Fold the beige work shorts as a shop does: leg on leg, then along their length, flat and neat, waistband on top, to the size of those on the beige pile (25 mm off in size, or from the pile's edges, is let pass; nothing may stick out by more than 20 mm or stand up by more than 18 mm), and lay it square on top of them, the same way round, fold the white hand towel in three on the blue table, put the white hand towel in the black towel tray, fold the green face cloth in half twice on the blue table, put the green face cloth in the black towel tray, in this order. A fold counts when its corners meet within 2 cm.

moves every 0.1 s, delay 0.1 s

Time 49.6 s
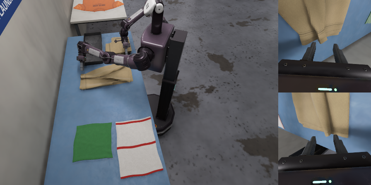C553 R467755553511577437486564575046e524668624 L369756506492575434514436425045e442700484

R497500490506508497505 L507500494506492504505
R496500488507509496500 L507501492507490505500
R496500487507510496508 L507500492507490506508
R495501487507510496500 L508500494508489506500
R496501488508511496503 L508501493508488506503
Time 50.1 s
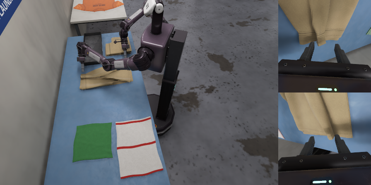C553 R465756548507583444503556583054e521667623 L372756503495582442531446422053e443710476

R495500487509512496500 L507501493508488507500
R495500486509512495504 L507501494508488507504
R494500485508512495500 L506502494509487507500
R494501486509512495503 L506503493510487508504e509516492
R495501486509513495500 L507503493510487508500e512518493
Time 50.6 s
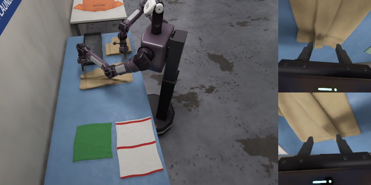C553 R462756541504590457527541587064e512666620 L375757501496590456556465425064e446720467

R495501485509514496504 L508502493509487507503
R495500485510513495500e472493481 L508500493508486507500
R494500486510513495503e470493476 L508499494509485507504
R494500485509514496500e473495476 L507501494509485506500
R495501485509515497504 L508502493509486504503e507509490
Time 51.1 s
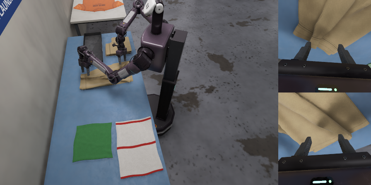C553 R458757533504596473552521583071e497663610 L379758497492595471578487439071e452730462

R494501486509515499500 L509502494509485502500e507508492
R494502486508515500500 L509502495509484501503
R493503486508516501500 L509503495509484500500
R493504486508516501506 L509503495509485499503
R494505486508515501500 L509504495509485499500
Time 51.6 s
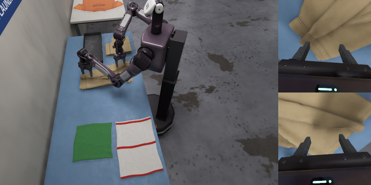C553 R454759525499599488575509566080e485662597 L383760494496599487593499463080e458735458

R494505487507515501500 L509504495508485500503
R495505488507514502500 L509504495508485500500
R495506488507514502505 L508504495508486499500
R495506488507514501500e487497468 L508505496508486499500
R495506489507513501500e489491464 L508505496507487500505
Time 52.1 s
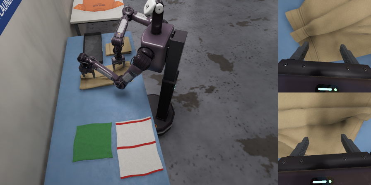C553 R451762518496600503590503543086e476664582 L387762491499600502600501491083e464740457

R496506490507512501500e491492464 L508504496507488500500
R496506490506512501504e493494465 L507504496507488500500
R496505491505511501500e495497471 L507504497506488500500
R497504492505510501500e496503477 L506503498505490500500
R499502496503506501500 L504502499503494499500
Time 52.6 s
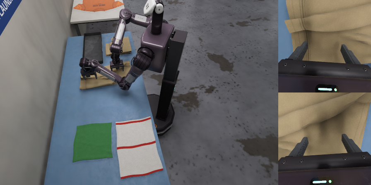C553 R447766512497599516598500522090e471660563 L390765489497599515599500515088e471744458

R501500499501502500500
L502499501500500500500
L502499501
R501500500
hold
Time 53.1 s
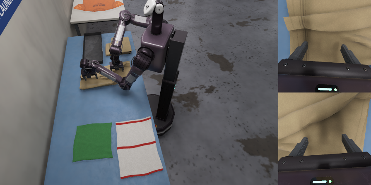C553 R447766512497598518598499518090e470661560 L391766489497598517598499518088e473745458

R501503501 L501502501
R501508502 L500508501
R501511502 L500512502
R501512503 L500512503500500501500
R501510504 L500510504
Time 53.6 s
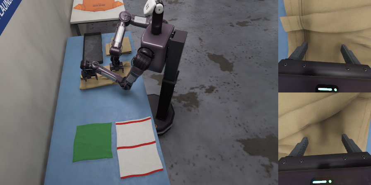C553 R447770512497598518598499518090e470664559 L390770489497598517598499518088e474745459

R500508504499500501500 L500508504
R500506507 L499506507
R500505510 L499504510
R499503512 L499501513
R498501514 L499500514
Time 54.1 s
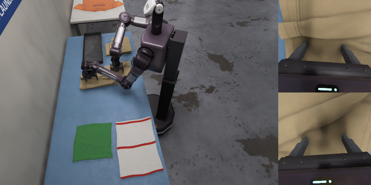C553 R446774516497598517598500518090e470666562 L389774493497598517598500518088e474745460

R498499516 L499500514
R499499516 L499499514
R499499515 L499498513
R498500515 L499499513
R498500516 L499499513
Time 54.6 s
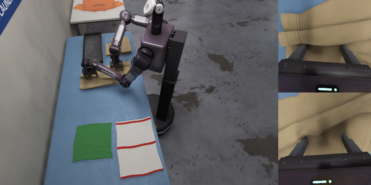C553 R445774523497599517598500518090e471665568 L388774500497598517598500518088e472743464

R498499516 L499498514
R498499516 L499498514
R498499516 L499499514
R499499515499500500500 L498498514499500500500
R499499515e504496510 L498498514
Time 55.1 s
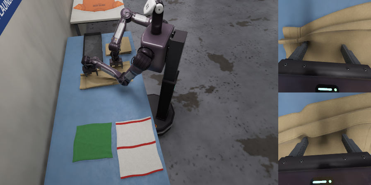C553 R443774532497599517598500518090e473664574 L387774507497598517598500518088e470741467

R498499516499500500500 L498498514499500500500
R498498515 L499498514
R499498515499500499500 L499498513499500500500
R499498515498500499500 L499497513
R498498515 L499497513499500500500
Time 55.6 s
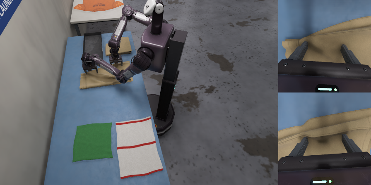C553 R442774540497599515598500518090e476662581 L386773515497599515598500518088e467738471

R498498514499500500500 L499497513498500500500
R498497513499500500500 L499497512
R499497513498500500500 L499496511499500500500
R499498513 L499497511499500500500
R499498512499500500500 L499497511499500500500
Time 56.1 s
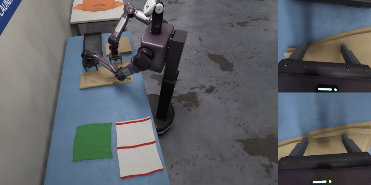C553 R440773549498599511598500518090e479661588 L384772523498599512598500518088e463734474

R499497511499500500500 L499497510498500500500
R499496511498500500500 L499496509
R499497510 L500496509499500500500
R499497510499500500500 L500496509
R499497508 L500498506499500500500
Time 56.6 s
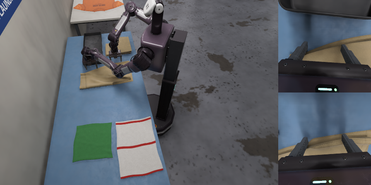C553 R439772555498600509598500518090e483660593 L383771529498600509598500518088e461730478

L500499502
hold
hold
hold
hold
L501499498
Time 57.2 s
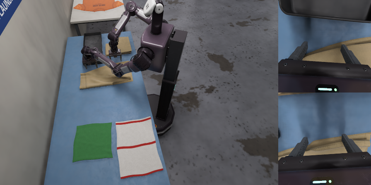C553 R439771556498600508598500518090e484660594 L383771530498600508598500518088e460729479

R501500500
hold
hold
hold
R506492496499500500500e501494499 L498493493499500500500
R510486491498501499500 L495487487
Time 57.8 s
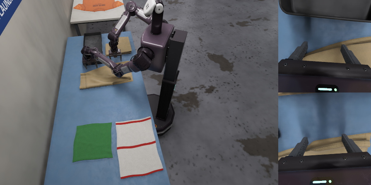C553 R439771556498600508598500518090e484660594 L383770529498600508598500518088e460729479

R512487486498501499500 L495486483498500500500
R513492483498500499500 L496491481498500499500
R515496477498500500500 L497495476498500499500
R516499471498500500500 L497498471498500500500
R518501464497500499500 L498501466497500500500
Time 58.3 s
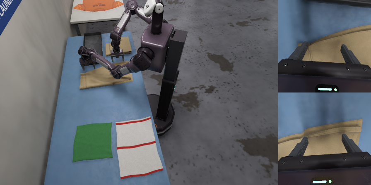C553 R446767547499600504598500517090e485657594 L380766519499600505598500518088e457729474

R519502461 L499501464497500499500
R518502464498500500500 L500501468498500499500
R515503470498500500500e491505486 L502502473498500499500
R512506477e491505486 L502506479
R508509484499500500500e492509488 L502510484
